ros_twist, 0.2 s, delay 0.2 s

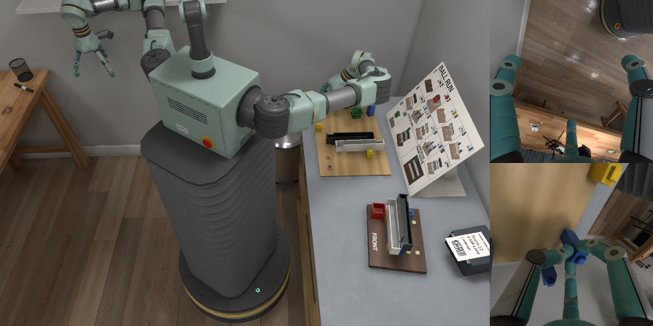R 538 -139 70, -23 46 -86, -38 77 51, 12, tips 0 -5 145, 15 8 146, -17 8 146. L 49 608 279, 0 0 -100, 0 -100 0, 142, tips 0 82 147, 71 -41 147, -71 -41 147. Base. Camera -608 -653 1170, 49 42 -77, 58 -81 -7

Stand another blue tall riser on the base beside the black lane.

right_twist: {linear: {x: -0.120, y: -0.182, z: 0.068}, angular: {x: -0.05, y: -0.01, z: 0.00}}
right_gripper: {position: 0.000}
right_thumb: {thumb_x: 0.000, thumb_y: 0.000, thumb_z: 0.000}
right_index: {index_x: 0.000, index_y: 0.000, index_z: 0.000}
right_middle: {middle_x: 0.000, middle_y: 0.000, middle_z: 0.000}
left_twist: {linear: {x: 0.000, y: 0.000, z: 0.000}, angular: {x: 0.00, y: 0.00, z: 0.00}}
left_gripper: {position: 0.142}
left_thumb: {thumb_x: 0.000, thumb_y: 0.000, thumb_z: 0.000}
left_index: {index_x: 0.000, index_y: 0.000, index_z: 0.000}
left_middle: {middle_x: 0.000, middle_y: 0.000, middle_z: 0.000}
cmd_vel: {linear: {x: 0.000, y: 0.000}, angular: {z: 0.00}}
